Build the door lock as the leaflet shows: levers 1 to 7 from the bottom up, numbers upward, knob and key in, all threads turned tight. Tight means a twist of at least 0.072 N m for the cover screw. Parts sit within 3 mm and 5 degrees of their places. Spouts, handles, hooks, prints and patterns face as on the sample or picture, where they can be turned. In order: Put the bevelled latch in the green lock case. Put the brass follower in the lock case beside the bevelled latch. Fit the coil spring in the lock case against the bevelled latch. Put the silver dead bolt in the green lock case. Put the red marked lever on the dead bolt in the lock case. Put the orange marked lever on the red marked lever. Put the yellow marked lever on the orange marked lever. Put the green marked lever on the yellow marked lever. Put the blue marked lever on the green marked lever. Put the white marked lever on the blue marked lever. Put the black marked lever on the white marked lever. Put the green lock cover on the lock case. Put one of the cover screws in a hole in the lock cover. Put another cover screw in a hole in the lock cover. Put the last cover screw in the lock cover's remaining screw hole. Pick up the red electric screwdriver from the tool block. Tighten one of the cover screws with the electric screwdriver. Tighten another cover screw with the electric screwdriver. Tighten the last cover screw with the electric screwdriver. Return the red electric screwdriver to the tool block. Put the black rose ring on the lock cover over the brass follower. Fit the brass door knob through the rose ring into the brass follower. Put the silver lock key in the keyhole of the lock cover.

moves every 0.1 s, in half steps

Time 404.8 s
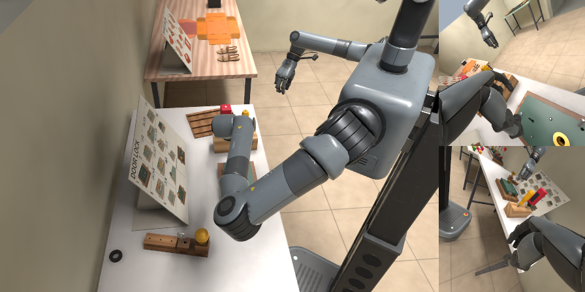C544 R583717572500600500432500426024t517526624i525567625m506567625r487540567e654652529 L524714464502600499457500410035t517489614i527417617m506457575r487459566e514660354

R589500555 L517530445502462501500t500489494i499510492
R580496545 L538546403503472503500t500490498i499511497
R569496538 L547550399501482504500t500488499i499510499
R548500530 L542548415499488502500t500497500i500501499
R530502525 L534548432498490501500t500503500i500499500m500500499r500500499
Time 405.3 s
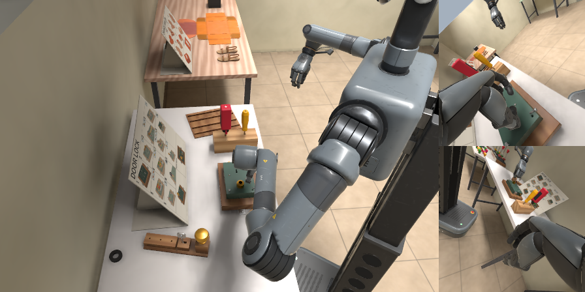C544 R603717585499600500432500426024t517526624i525567625m506567625r487540567e655649531 L534725442500600501481501402014t517474608i526431609m506457575r487459566e529661333

R513502515 L519544459t500504500i500505500m500499500r500500501
L508536483498498501500t500499500i499505500
L502520493i499505500m500500501
R499500498 L501508498t500496500i500502500
Lt500496500
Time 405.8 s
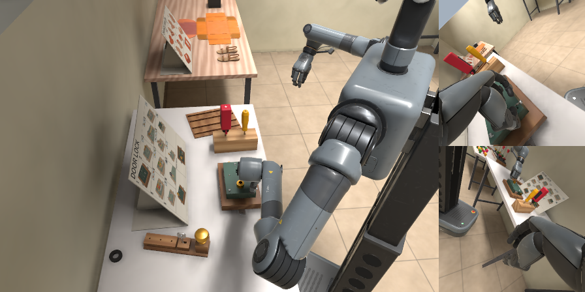C544 R604717586500600500432500426024t517526624i525567625m506567625r487540567e655649531 L536732438500600500482500402011t517474608i526436609m506456575r487459567e534662328

Li500501500
Lt500501500i500501500m500500499r500500499
Lt500501500i500502500m500500498r500500498
L500500500i500501500m500500499r500501500
L501502502500496500500t500499500m500500499r500500499
L501510504500494500500t500498500i500499500m500500501r500500501
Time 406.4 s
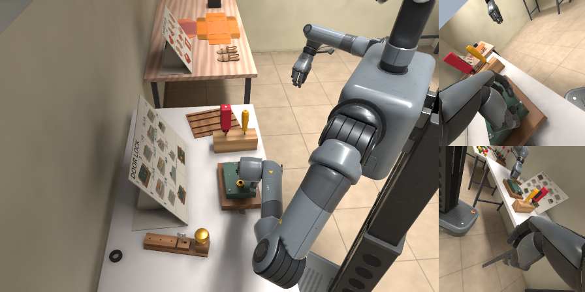C544 R604717586500600500432500426024t517526624i525567625m506567625r487540567e655649531 L536732438500600500483500402009t517473608i525438609m506456574r487460566e534662329

L502518501t500498500
L502524499
L500524500
L500518500
L500508500
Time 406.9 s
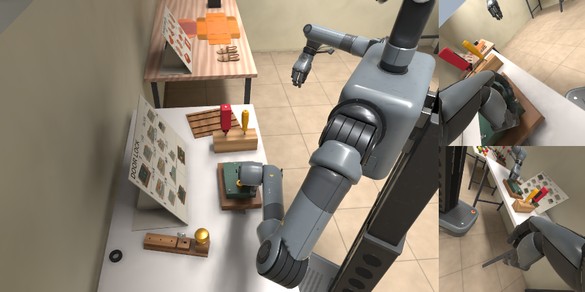C544 R604717586500600500432500426024t517526624i525567625m506567625r487540567e655649531 L536737439500600500485500401008t517471607i525437609m506456575r487459567e536665330

L499504498
hold
hold
Lt500496500i500505500
L499502498
hold
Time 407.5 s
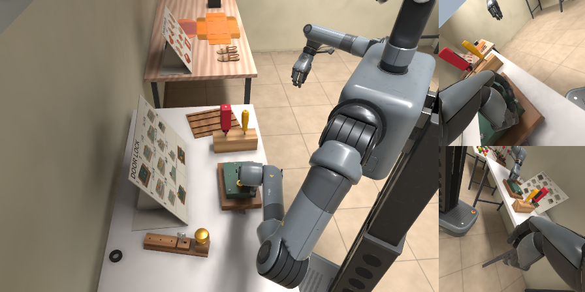C544 R604717586500600500432500426024t517526624i525567625m506567625r487540567e655649531 L536737438500600500485500401002t517467607i525441609m506456575r487459567e536665330

Li500498500
Lt500498501
hold
Lt500497501
Lt500497500
Lt500497500
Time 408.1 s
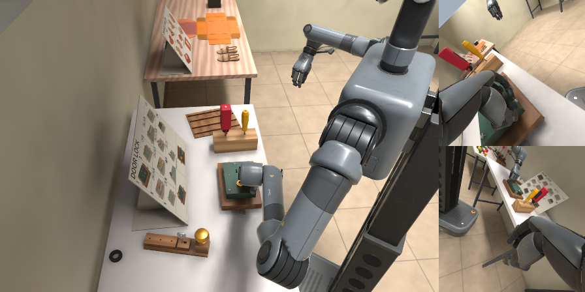C544 R604717586500600500432500426024t517526624i525567625m506567625r487540567e655649531 L536737438500600500485500401000t517464607i525439609m506456575r487459567e536665330

Lt500497500
Lt500498501
Lt500498501
Lt500498501
hold
